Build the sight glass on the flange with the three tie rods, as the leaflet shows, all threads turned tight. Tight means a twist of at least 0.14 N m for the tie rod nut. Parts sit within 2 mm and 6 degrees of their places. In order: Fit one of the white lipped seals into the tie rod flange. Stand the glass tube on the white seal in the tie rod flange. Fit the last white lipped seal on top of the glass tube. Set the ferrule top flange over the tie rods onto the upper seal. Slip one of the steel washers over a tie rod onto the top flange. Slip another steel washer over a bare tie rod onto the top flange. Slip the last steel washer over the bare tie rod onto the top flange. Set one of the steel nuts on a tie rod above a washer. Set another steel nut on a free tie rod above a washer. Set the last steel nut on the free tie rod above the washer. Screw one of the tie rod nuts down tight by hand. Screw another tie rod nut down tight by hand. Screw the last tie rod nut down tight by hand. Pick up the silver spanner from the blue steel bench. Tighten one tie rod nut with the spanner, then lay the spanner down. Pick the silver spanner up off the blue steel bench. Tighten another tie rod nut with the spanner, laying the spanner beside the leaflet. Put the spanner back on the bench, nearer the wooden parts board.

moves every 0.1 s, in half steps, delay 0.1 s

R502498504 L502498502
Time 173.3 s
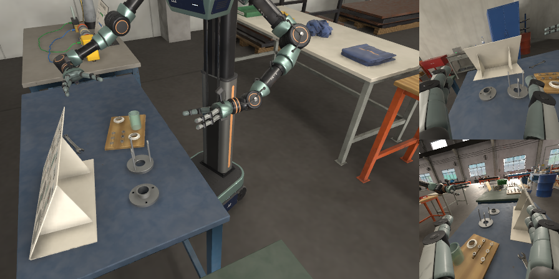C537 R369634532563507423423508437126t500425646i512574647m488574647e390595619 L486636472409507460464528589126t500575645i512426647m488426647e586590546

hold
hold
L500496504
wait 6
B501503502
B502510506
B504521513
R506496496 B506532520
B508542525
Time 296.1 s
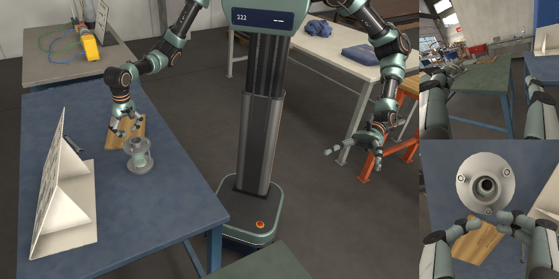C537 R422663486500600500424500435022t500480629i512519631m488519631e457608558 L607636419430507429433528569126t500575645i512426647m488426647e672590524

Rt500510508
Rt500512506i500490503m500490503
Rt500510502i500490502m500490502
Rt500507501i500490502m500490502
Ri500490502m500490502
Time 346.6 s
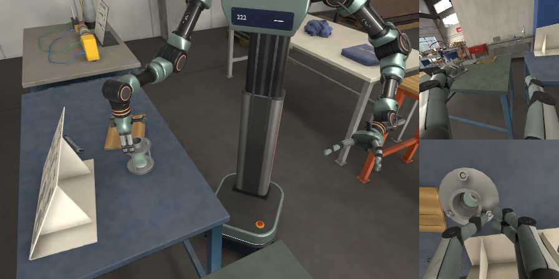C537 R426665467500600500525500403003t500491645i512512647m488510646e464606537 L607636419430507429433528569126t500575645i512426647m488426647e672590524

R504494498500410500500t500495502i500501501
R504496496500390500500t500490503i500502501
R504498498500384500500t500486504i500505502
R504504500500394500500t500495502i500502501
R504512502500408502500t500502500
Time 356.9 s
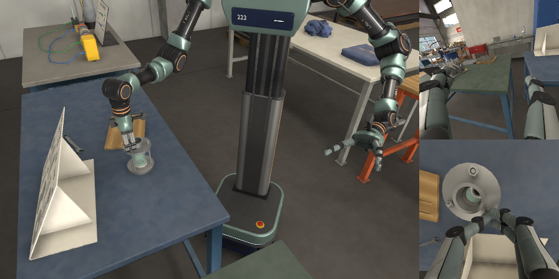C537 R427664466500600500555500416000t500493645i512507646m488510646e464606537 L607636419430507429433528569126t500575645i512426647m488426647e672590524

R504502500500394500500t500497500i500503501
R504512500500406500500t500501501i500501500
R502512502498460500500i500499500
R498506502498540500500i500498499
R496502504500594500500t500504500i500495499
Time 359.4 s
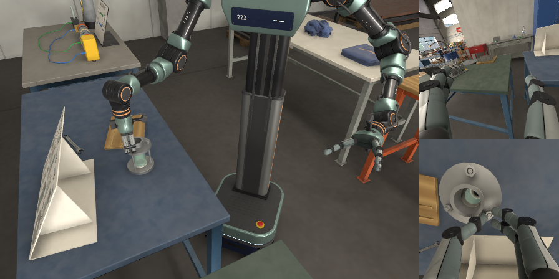C537 R426666467500600500532500405005t500489646i512512647m488510646e464606537 L607636419430507429433528569126t500575645i512426647m488426647e672590524

R502484498500450500500
R504492498500410500500t500496501i500499499
R504496498500390500500t500490502i500502500
R504498498500386500500t500486503i500504501
R504504500500392500500t500495501i500503501
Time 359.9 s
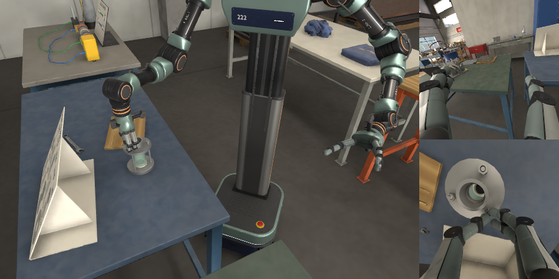C537 R427664466500600500563500423000t500493644i512508646m488510646e464606537 L607636419430507429433528569126t500575645i512426647m488426647e672590524

R504512502500406500500t500502500i500501501
R502512502500458500500t500506499i500499500
R498506502500538500500
R496502504498594500500t500505499i500497499
R496500506498614500500t500507498i500495498
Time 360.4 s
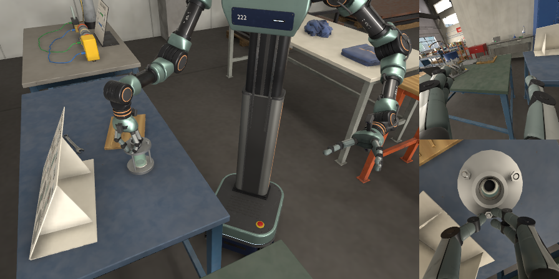C537 R427666466500600500595500470007t500487646i512511647m488510646e464606536 L607636419430507429433528569126t500575645i512426647m488426647e672590524

R496500506500614500500t500509498i500494498
R497498508500614500500t500510496i500492497
R498496506500596500500t500510496i500491497
R500490502500538500500t500510495i500489496
R502484500500478500500
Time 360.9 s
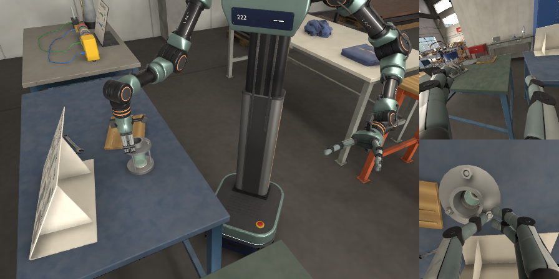C537 R426666467499600500527500404004t500489646i512512647m488510646e464606537 L607636419430507429433528569126t500575645i512426647m488426647e672590524

R502486498498428500500
R502496498500400500500t500494502i500502500
R502496500500390500500t500491503i500505501
R504494502500394500500t500492503i500506501
R502494502500432500500t500498501i500503501
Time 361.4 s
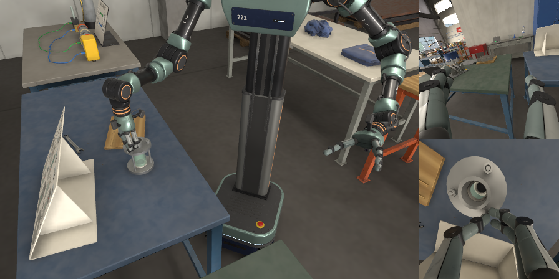C537 R427664466500600500578500438001t500491645i512508646m488510646e464606537 L607636419430507429433528569126t500575645i512426647m488426647e672590524

R502496502500474500500i500500501
Ri500498500
hold
hold
R502510500500466500500
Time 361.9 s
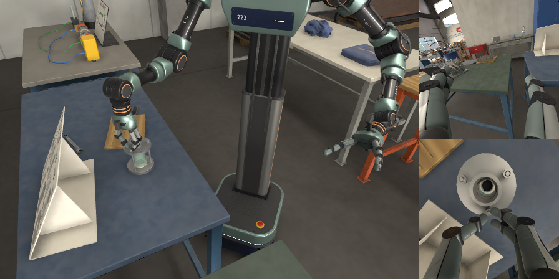C537 R427663466500600500593500464004t500489646i512510647m488510646e464606537 L607636419430507429433528569126t500575645i512426647m488426647e672590524

R502520500500444500500
R500516500500498500500
R498506502500570500500t500501500
R496504504500608500500i500497499
R496504506500616500500t500503499i500496498
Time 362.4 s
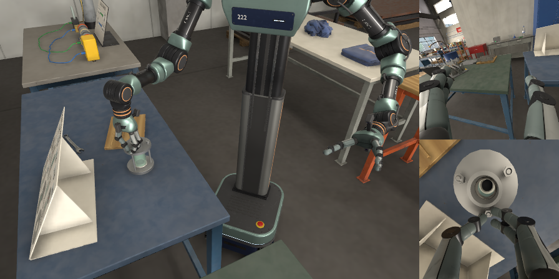C537 R427666465500600500589500454006t500488646i512511647m488510646e464606536 L607636419430507429433528569126t500575645i512426647m488426647e672590524

R497502508500616498500t500505498i500495498
R497500508498614498500t500506498i500494498
R500496506500570500500t500507498i500493498
R502488504500510500500
R502488500500454500500
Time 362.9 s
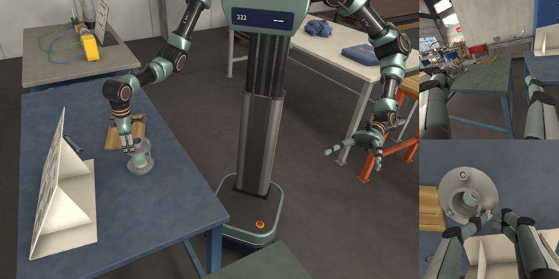C537 R426665467500600500527500404003t500490646i512510647m488510646e464606537 L607636419430507429433528569126t500575645i512426647m488426647e672590524

R502494498500412500500t500497500i500502500
R504496498500392500500t500493501i500504501
R504496500500388500500t500493502i500506502
R504502500500392500500t500498501i500502501
R504512500500404500500t500501500
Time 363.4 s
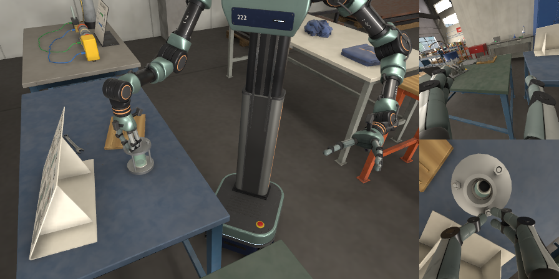C537 R427664466500600500590500456007t500487646i512511647m488510646e464606537 L607636419430507429433528569126t500575645i512426647m488426647e672590524

R502514500500458500500i500498499
R498506502500540500500t500503499
R498502504498594500500t500504499i500496499
R496502506498610500500t500506498i500495498
R495500508500616500500t500508498i500494498
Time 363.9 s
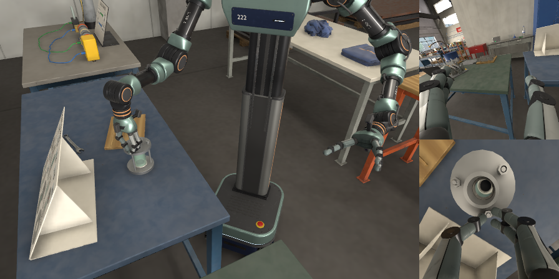C537 R427666466500600500583500444006t500487646i512511647m488510646e464606536 L607636419430507429433528569126t500575645i512426647m488426647e672590524

R497500508500614498500t500509498i500493498
R500496506500594500500t500509497i500491497
R502490504500538500500t500509497i500489496
R502486500500480500500
R502490498500428500500
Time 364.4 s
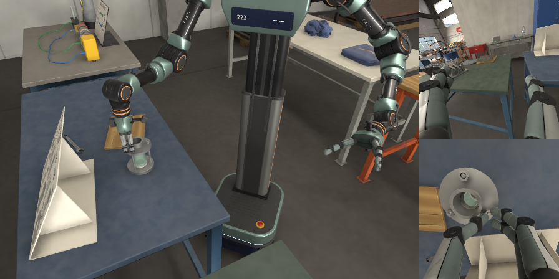C537 R426665467500600500526500403003t500490646i512510647m488510646e464606537 L607636419430507429433528569126t500575645i512426647m488426647e672590524

R502496496500398500500t500493501i500503500
R504496498500388500500t500489501i500505501
R504498500500390500500t500485502i500508502
R504508500500400500500t500497501i500503501
R504514500500426500500t500504500i500499500
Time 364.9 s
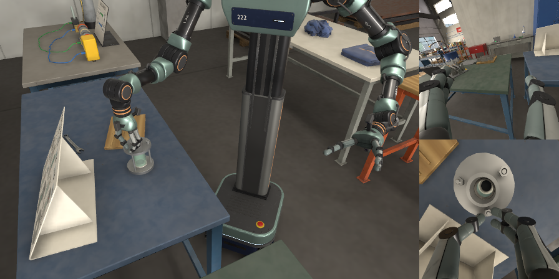C537 R427664466500600500594500465012t500482646i512512647m488510646e464606536 L607636419430507429433528569126t500575645i512426647m488426647e672590524

R500510502498498500500t500507499
R496502504498572500500
R496500506500608500500t500505499i500497500
R496500506500612498500t500507498i500495499
R497500508500614498500t500509497i500494498
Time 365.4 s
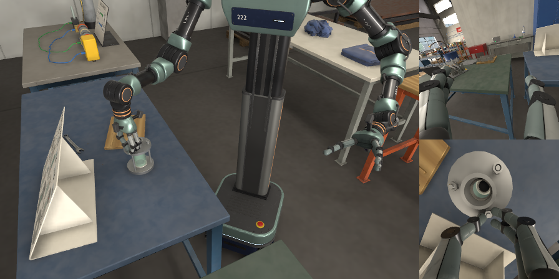C537 R427666466500600500577500436007t500487646i512511647m488510646e464606536 L607636419430507429433528569126t500575645i512426647m488426647e672590524

R497498508500614500500t500511496i500493497
R500492506500572500500t500512496i500492497
R502486502500510500500i500490496
R504486498500450500500
R504494496500410500500t500494501i500501500
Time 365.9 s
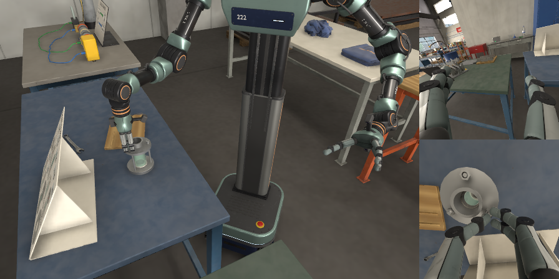C537 R426665467500600500533500405000t500494645i512509646m488510646e463606537 L607636419430507429433528569126t500575645i512426647m488426647e672590524

R504496496498390500500t500489502
R504496498498386500500t500485502i500505501
R504502500500394500500t500494501i500502501
R504512502500406502500t500502499
R502514502500458502500t500507499i500499500
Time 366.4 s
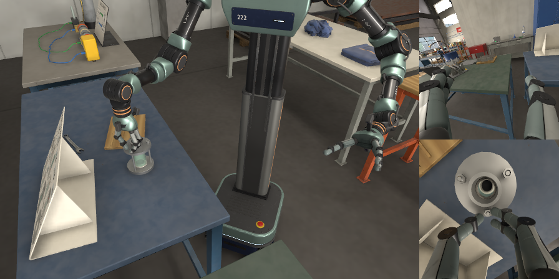C537 R428665466500600500596500473011t500482646i512511647m488510646e464606537 L607636419430507429433528569126t500575645i512426647m488426647e672590524

R498508504500538500500
R496500504500594498500t500506499i500498499
R496500506500612498500t500508499i500497499
R496500506500614500500t500510498i500495498
R498500506500616500500t500511497i500494498
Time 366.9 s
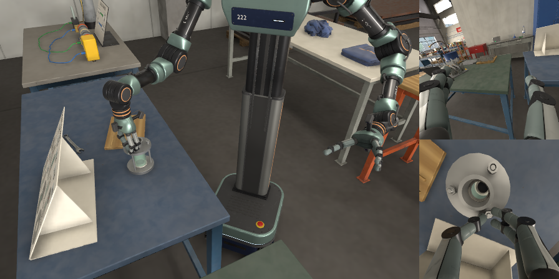C537 R427666466500600500577500436006t500488646i512511647m488510646e464606536 L607636419430507429433528569126t500575645i512426647m488426647e672590524

R500496506500596500500t500511496i500492497
R502490502498538500500t500510495i500490496
R502486498498478500500
R504488496500428500500
R504494498500398500500t500492502i500502501
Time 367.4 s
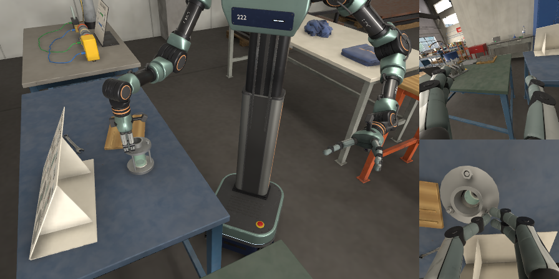C537 R426665467500600500539500408000t500494644i512508646m488510646e464606537 L607636419430507429433528569126t500575645i512426647m488426647e672590524

R504494498500386500500t500488503i500504502
R504492500500394500500t500485503i500506502
R502494500500432500500t500497501i500502501
R500498502500476500500t500504499i500499499
R500498502i500498499
